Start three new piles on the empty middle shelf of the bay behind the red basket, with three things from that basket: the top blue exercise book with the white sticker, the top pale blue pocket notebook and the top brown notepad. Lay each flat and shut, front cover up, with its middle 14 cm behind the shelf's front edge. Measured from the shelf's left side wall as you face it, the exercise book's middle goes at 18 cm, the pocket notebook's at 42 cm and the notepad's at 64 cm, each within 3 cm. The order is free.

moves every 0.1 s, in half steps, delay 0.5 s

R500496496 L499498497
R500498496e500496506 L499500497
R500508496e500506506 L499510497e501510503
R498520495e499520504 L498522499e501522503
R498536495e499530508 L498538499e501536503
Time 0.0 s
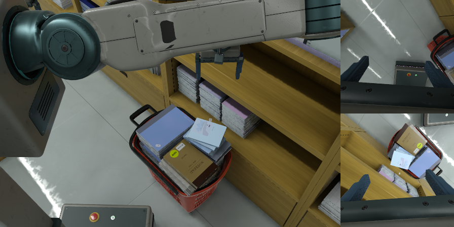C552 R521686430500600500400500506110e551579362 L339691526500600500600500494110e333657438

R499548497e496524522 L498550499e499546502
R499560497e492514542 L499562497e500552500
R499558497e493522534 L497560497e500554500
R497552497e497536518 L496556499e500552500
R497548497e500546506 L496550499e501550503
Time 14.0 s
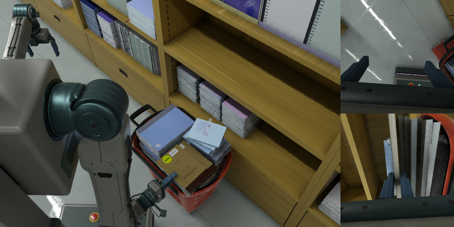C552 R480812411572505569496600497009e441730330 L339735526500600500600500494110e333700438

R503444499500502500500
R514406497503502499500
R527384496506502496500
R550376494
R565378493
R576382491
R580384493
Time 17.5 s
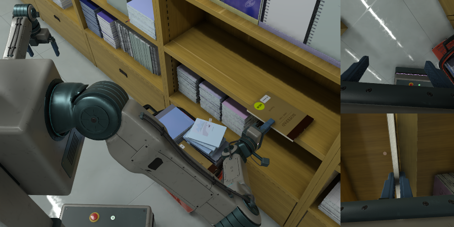C552 R574749429574501567499600499009e520695320 L339735526500600500600500494110e333700438

R499512497
R499496497
hold
hold
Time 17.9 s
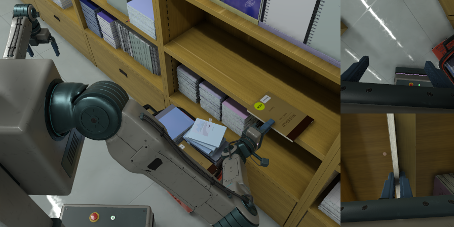C552 R574750429574500567500600500009e519697321 L339735526500600500600500494110e333700438

R499496497500500500500
hold
hold
R498498499500500500525
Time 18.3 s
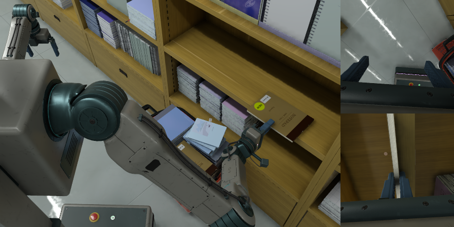C552 R574750429574500567500600500009e519697321 L339735526500600500600500494110e333700438

hold
hold
hold
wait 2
R492496493497500503500
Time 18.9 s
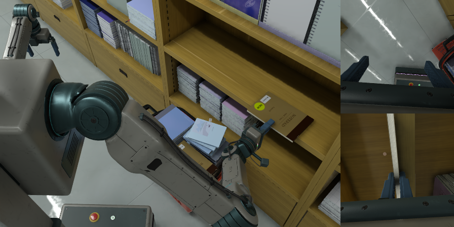C552 R574750429574500567500600500009e519697321 L339735526500600500600500494110e333700439

R479498481493500508500
R467498470487500516500
R461498463483500521500
R467492470481500522500
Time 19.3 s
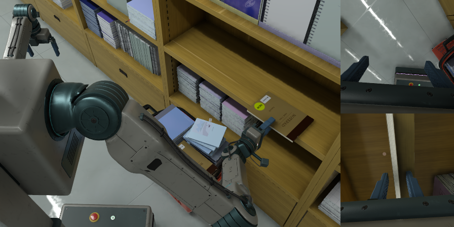C552 R574750429574500567500600500034e519697321 L339735526500600500600500494110e333700438

R481486482478500524500
R494478493478500524500
R502474501477500525500
R503474503477500525500
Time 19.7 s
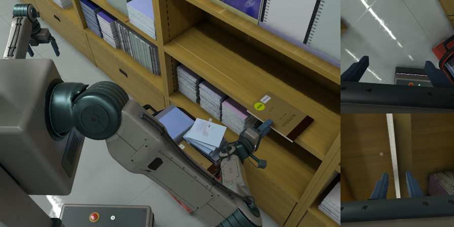C552 R569750425574513566490599492034e522691316 L339735526500600500600500494110e333700439

R505472504478500524500
R510476508481500521500
R519482518486500514500
R531490529
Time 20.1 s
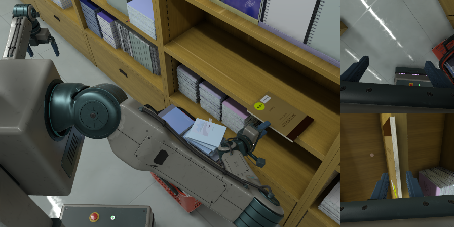C552 R568747423571529564478596481034e533675318 L339735526500600500600500494110e333700439

R544496536497502503500
R551496541
R557496548
R559496553
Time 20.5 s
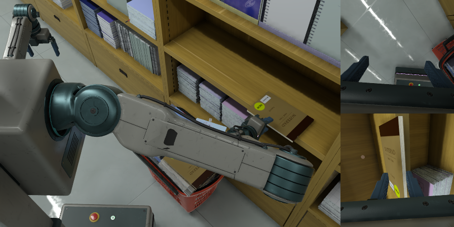C552 R570744425566545560467589470034e545654331 L339735526500600500600500494110e333700439

R562496556
R559496553
R554496549
R541496537
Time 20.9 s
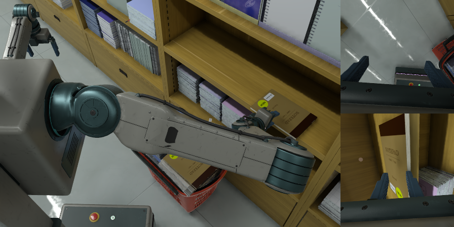C552 R578744432566547558465588469034e544659332 L339735526500600500600500494110e333701438

R524496522
R510496508500498500500
hold
hold
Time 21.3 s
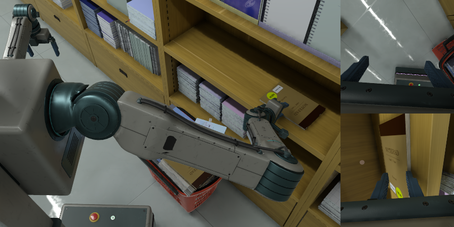C552 R589744442566547558465588469034e541670334 L339735526500600500600500494110e333700438

hold
R479494481
R459490463
R432486437498500499500
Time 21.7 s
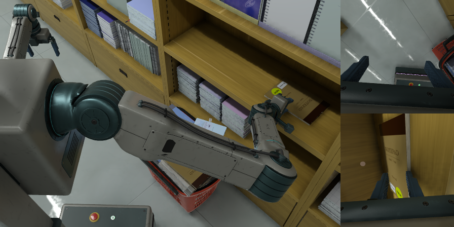C552 R592744445566547559465588468034e540673335 L339735526500600500600500494110e333701438

R415484426496500499500
R395492427496498500500
R385504442
R381526475500496506500
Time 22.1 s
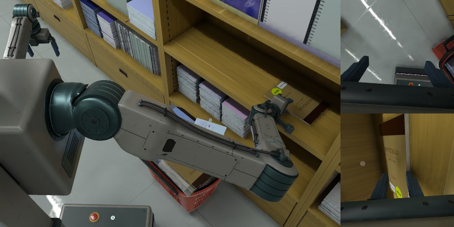C552 R589744443566547559465588468034e541669334 L339735527500600500600500494110e333701438

R385544509505494510500
R392558542507492509500
R396564558507492505500
R399566568
